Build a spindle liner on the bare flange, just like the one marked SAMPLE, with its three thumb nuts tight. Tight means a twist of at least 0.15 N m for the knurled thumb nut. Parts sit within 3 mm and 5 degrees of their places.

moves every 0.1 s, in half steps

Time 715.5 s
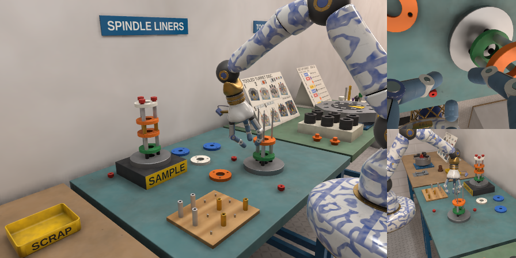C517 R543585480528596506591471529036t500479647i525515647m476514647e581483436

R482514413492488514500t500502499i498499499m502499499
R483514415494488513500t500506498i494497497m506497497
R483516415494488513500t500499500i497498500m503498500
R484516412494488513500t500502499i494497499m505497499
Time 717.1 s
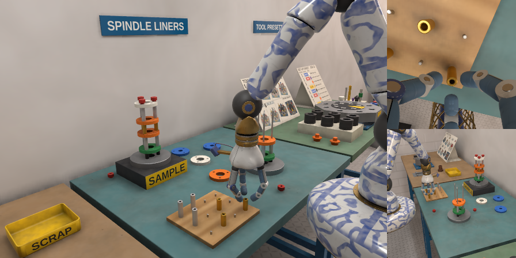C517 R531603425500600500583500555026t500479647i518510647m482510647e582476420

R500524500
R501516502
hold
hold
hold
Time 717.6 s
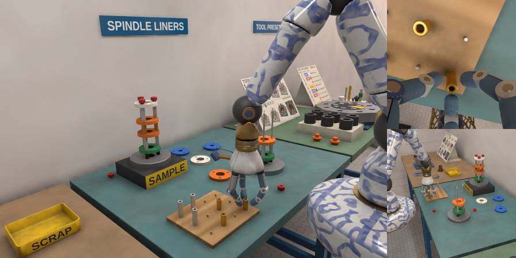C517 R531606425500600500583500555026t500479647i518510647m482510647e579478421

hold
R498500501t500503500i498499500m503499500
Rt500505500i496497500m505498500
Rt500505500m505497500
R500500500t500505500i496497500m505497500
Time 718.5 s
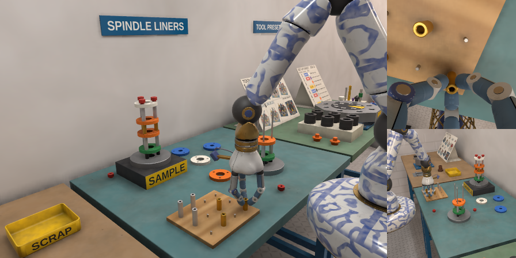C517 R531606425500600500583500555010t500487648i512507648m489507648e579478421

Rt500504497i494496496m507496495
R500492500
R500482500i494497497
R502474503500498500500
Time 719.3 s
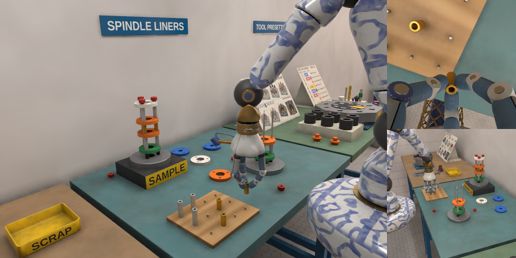C517 R533595432499600500577501564010t500487646i512506647m489506647e587474420

R525436578500468500500
R527436582500466500500
R526436584499466498500
R526438584499466498500
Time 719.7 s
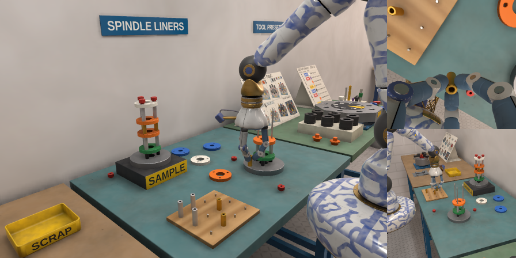C517 R538582449499600499559501580010t500487646i512506647m489506646e597472419

R527438586502464499500
R527438586502464499500m505496497
R527436586502464499500
R527438586500464500500
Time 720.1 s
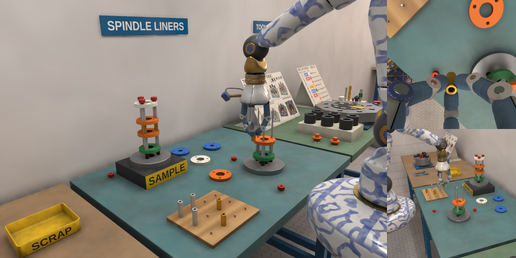C517 R544568467499600500537500593010t500487646i511506647m489506647e601471420

R527438586500464500500
R525440587502464499500
R525440587502466499500e505510536
R527440586502466499500
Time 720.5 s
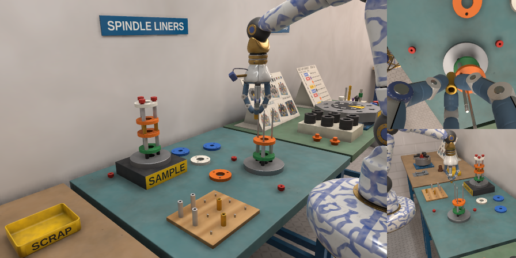C517 R550555486499600500512500599010t500487646i511506647m489506647e602472425

R527440586500464500500
R523448579500466500500
R521460571502470499500
R517474557502478499500
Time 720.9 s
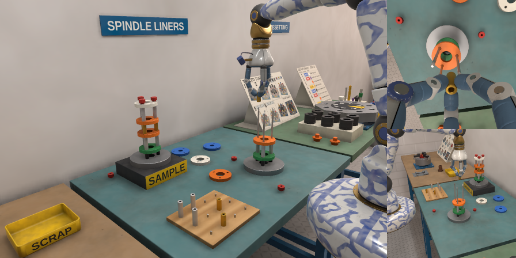C517 R555545502499600500489500599010t500487646i511506647m489506647e602475434

R512488540500484500500
R506504522500492500500
R502516508
R500512500502500499500
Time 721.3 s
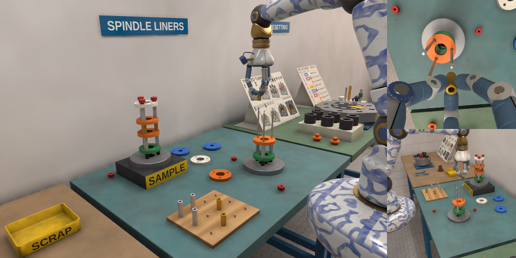C517 R556546506499600500483500599010t500487646i511506647m489506647e602477439

hold
hold
R499508498
R497516499
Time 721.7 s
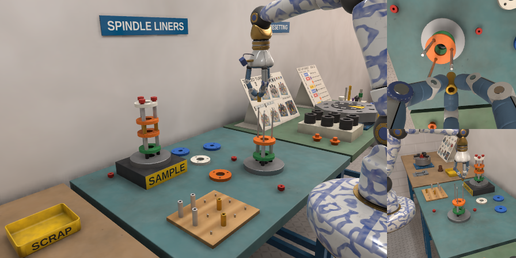C517 R556548505500600500483500599010t500487646i511506647m489506647e601477438

R497520499
R500520500
R500518500
R500516500
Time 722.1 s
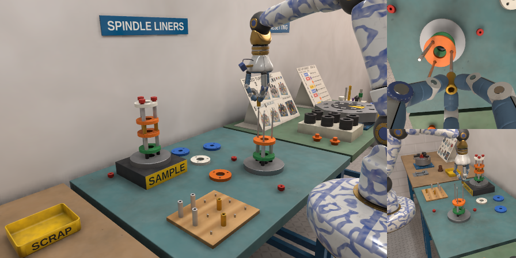C517 R555552505500600500484500599010t500487646i511506647m489506647e601477439

R500514500
R502512499
R500520500
R500530500
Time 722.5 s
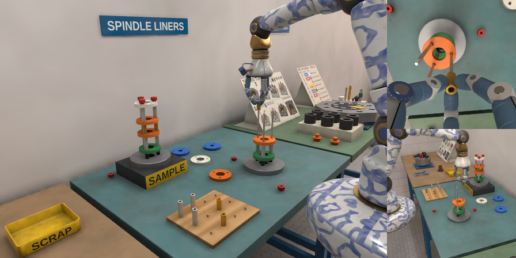C517 R555556505500600500484500599010t500487646i511506647m489506647e601478439

R500534500498500497500
R500532500497500490500
R497532502493500481500
R494532501490500471500
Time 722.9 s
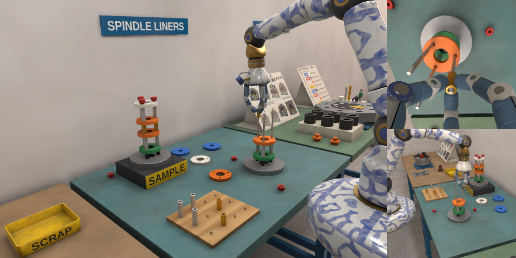C517 R555563505509599496484505599010t500487646i511506647m489506647e598480443

R494532501487500466500
R494534501486500464500
R494534501486498464500
R496536500489498465500
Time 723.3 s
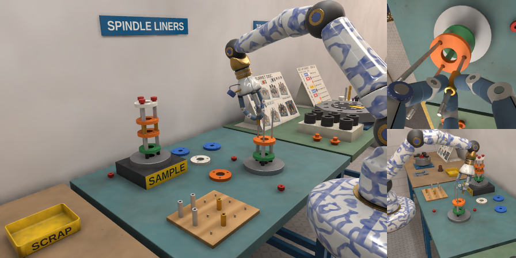C517 R555569506534593487486519597010t500487646i511506646m488506647e587490453

R497540502491500473500i496498498m507498497
R498542501494500482500m506498497
R500540500497500490500t500503499i497499499m506498498
R502534499
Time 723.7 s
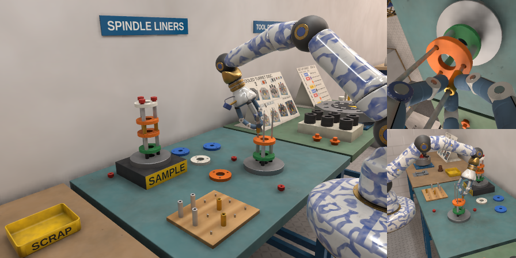C517 R555578506544588483489524596011t500487647i511506646m488507647e580499458

R502526499i497499499m506497497
R502516499m507497497
R500508500m508496496
Rt499504498i495498498
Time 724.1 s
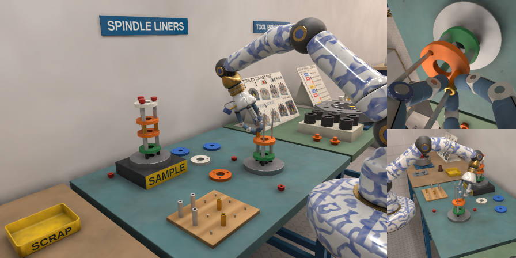C517 R555581506545588483489524596011t500487647i511506646m488507647e579500459

Ri496499498m507496496
Rt500503499i497499499m506497497
Rt500502499m504498498
R502500499t500501500i499500500m501499499
R502502499t500499500i501500500m499500500
Ri501501500m499501500
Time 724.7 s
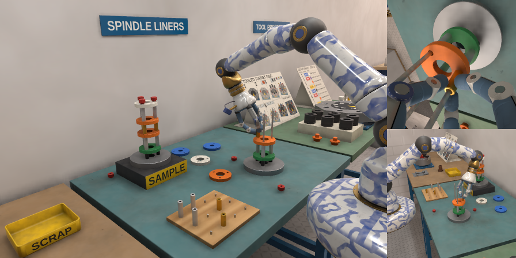C517 R555581506544588483489524596012t500487647i512506646m487507648e579500459

Rt500498500i502501500m499501500
R500500500t500497500i502502500m498501500
Rt500494500i505503500m495503500
Ri505504500m495503499
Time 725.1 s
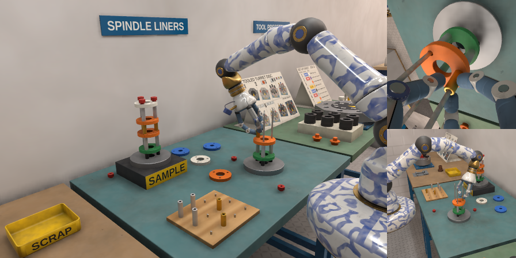C517 R555581506544588483489524596020t500482647i515508646m484509648e579500459

Ri503502500m497502499
hold
R497496502t500499500i501501501
R482486506
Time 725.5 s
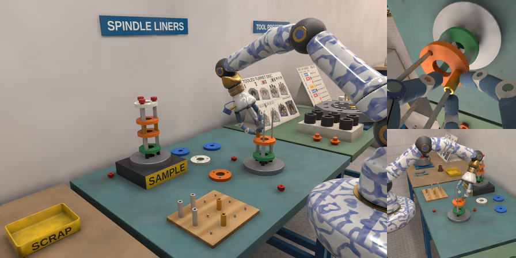C517 R554581506544588483489524596025t500479647i518510647m482510647e579500459

R471476510
R466472513
R467470510
R476474502500498500500
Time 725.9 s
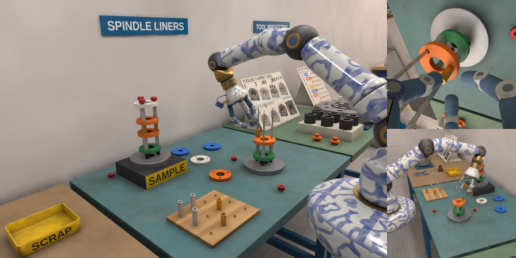C517 R547575508544588483489524596026t500479647i518511647m482510647e575505460

R481482488499496503500
R482496464498490508500
R476510440496484514500e522454473
R469518416494478517500
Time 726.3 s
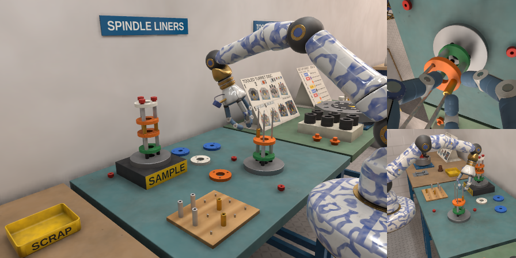C517 R543575499540591486479525595026t500479647i518511647m482510647e576500457

R462522404495476519500
R458526397496474521500
R458526397496472521500
R461526398496472521500
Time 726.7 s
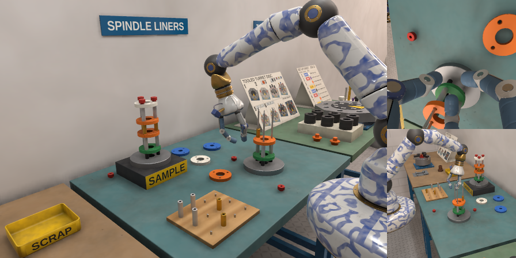C517 R534581478529595490457522587026t500479647i518511647m482510647e580490447

R461526398496472521500
R461528398498472520500
R459528399499472522500
R459528399500472521500
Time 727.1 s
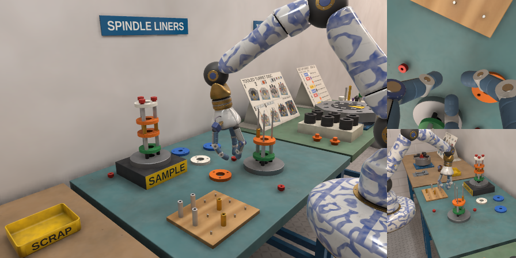C517 R525587456517598494437515576026t500479647i518511647m482511647e581484439

R462528399499472519500
R460530400501472518500e494494478
R462532404501472518500
R465532412503474517500
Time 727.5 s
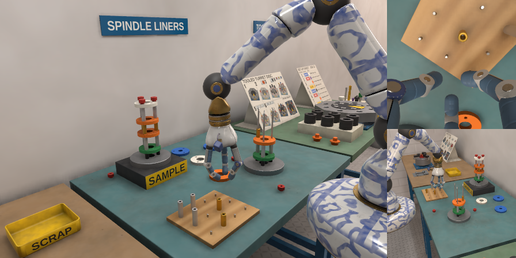C517 R517594436506600498422506562026t500479647i518511647m482511647e579482433

R471532427504480514500
R480530449502486511500
R489530469501490506500
R495528487
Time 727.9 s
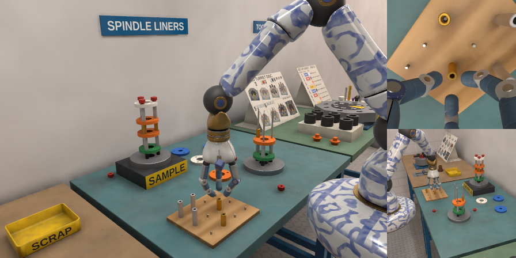C517 R513600426500600500416500554026t500479647i518511647m482510647e575483430

R498530497
R500530500
R500524500
R500514500
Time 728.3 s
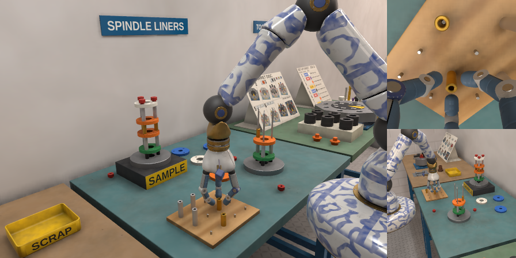C517 R513606426500600500416500554026t500479647i518511647m482511647e571486431

R501504502
hold
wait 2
R500500500t500502500i498499500m501499500
Rt500506500i495497500m504497500
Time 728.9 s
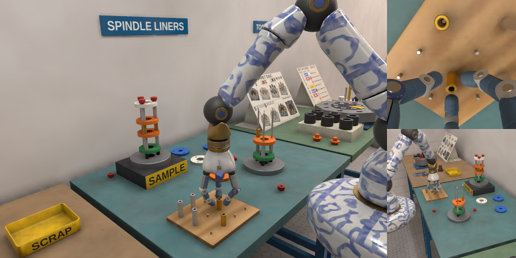C517 R513606426500600500416499554026t500479647i518511647m482510647e571486431

hold
R500500500t500506500i494497500m505497500
Rt500506500i494497500m505497500
Rt500506500i494497500m505498500
